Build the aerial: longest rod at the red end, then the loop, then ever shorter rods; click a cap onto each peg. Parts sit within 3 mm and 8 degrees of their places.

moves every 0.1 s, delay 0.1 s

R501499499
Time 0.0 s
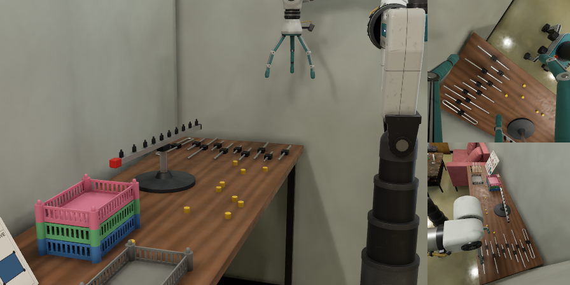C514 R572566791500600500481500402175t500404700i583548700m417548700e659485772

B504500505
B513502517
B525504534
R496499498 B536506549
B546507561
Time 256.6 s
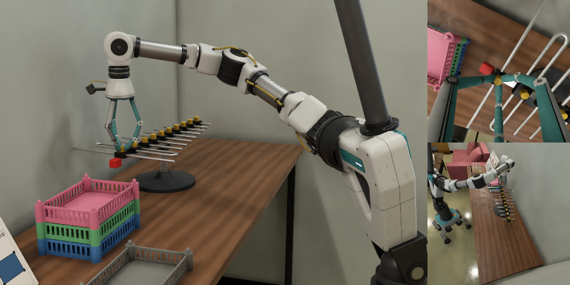C514 R432602653499600500542501591011t500487697i510506697m491506697e517546682

R501514502i467481482m532481482
hold
hold
hold
hold
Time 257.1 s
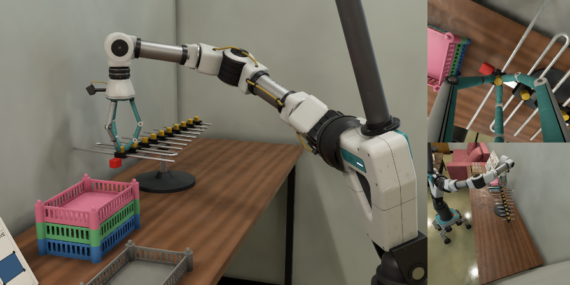C514 R432602653499600499542501591011t500487697i510506697m491506697e517547682

R501505501
R501499500
R501496500
R502494500
R502494500
hold
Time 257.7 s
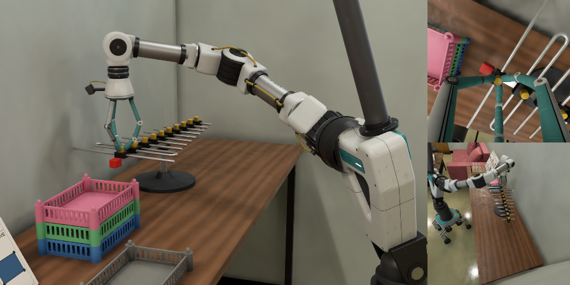C514 R432602653500600500542500591011t500487697i509505697m491506697e516546681

hold
hold
R502496499t500514495i483490492m517490492
Rt500500499i499500500m500500501
Rt500499500i501500500m499500500
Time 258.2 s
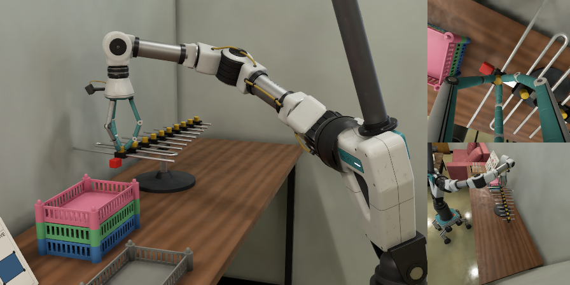C514 R432601653500600500542500591013t500485697i510506698m490506698e517546681

R502495499t500499500i501501500m499501500
R501490499m500500499
R502484499t500501500
R504475498t500494500i506504500m493504500e496497494
R508467497t500486501i513508501m486508501
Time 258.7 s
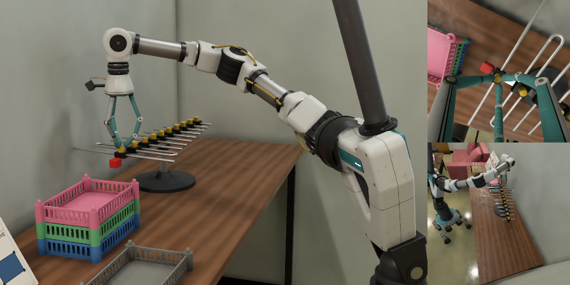C514 R433597653500600500543500590018t500483697i513508698m488507697e517544681

R517461494t500480502i518510502m482510502
R528459491t500487501i513507501
R538463488t500494501m493504501e520481506
R542469487e526479508
R536477488i501501500e524478505
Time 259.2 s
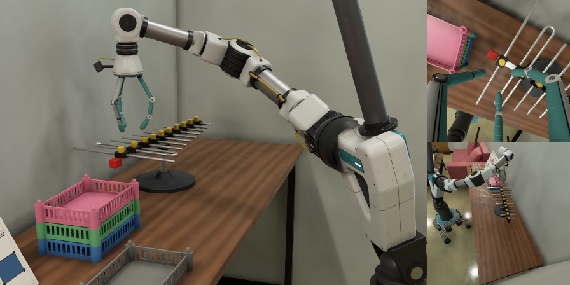C514 R442583650499600500542500591059t500464699i531518699m469518699e523538682

R527482491e518482501
R516488494e510488499
hold
R504497499
hold
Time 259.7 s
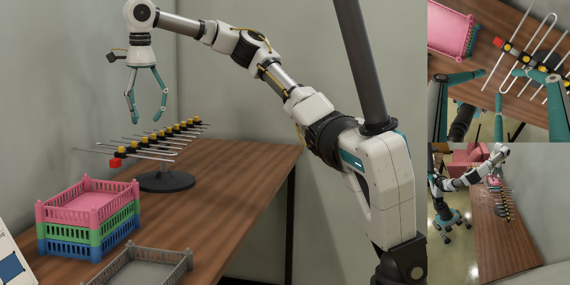C514 R449579648500600500542500591059t500464699i531518699m469518700e528533682

hold
hold
hold
hold
hold
